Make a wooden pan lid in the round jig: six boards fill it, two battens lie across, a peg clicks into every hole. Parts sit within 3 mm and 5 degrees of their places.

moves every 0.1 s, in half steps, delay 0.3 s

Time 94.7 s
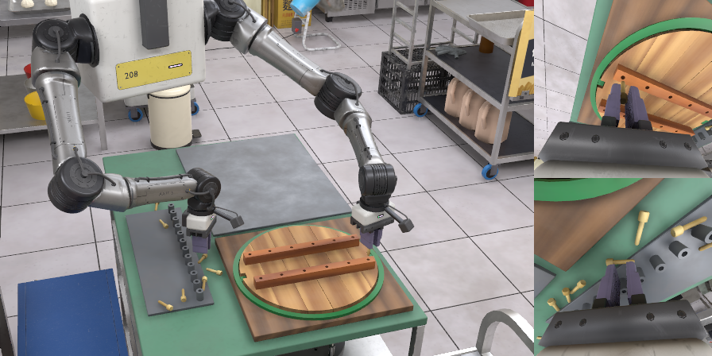C531 R461777624497599488488488401013e397707586 L567760609500600500415500447011e549696687

R496498490497400517500
R496498490497402519500
R496500490497408519500
R497500494499426516500e532464498
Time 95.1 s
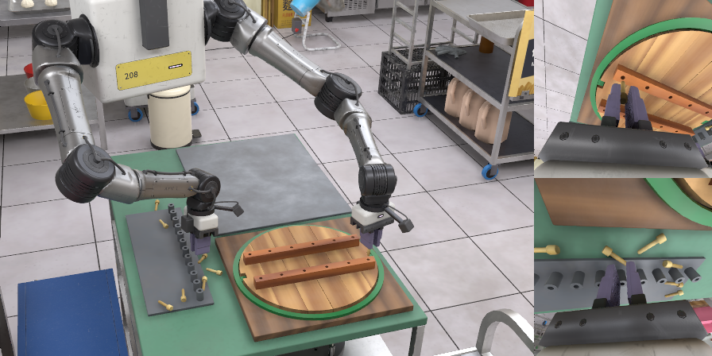C531 R460777622497599484561489422013e404697583 L567760609500600500415500447011e549696687

R499500496500450510500
R500498498501474506500
hold
R500500500500498500500
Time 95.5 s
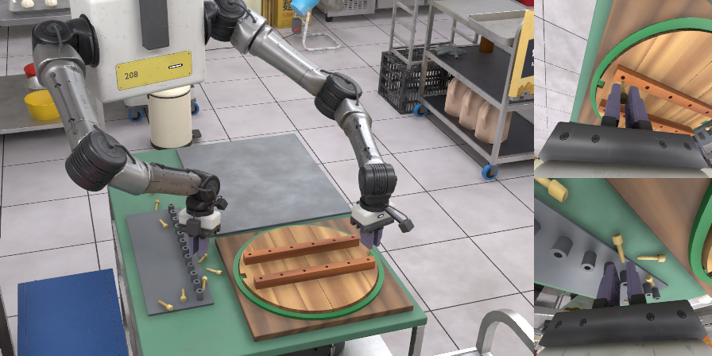C531 R459777620496598480596498472013e411689582 L567760609500600500415500447011e549696687

hold
hold
R504500511510504496503
R508500525521508494500
